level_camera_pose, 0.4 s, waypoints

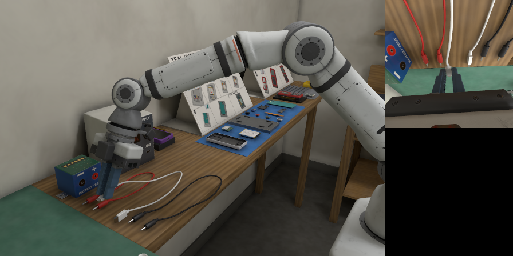R -194 401 613, -28 91 -29, 82 6 -57, 12. Camera 454, 0 37 93, 100 0 0
R452600403472591471582506443012

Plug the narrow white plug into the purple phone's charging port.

R453599405472591470582506443000
